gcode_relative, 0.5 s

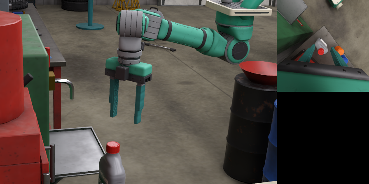R 632 439 371, 1 0 -100, -68 73 -1, 70. Camera 1001 1638 900, -30 -89 -34, -95 30 6

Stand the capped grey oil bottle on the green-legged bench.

G91 G1 X-11.0 Y-8.6 Z7.7
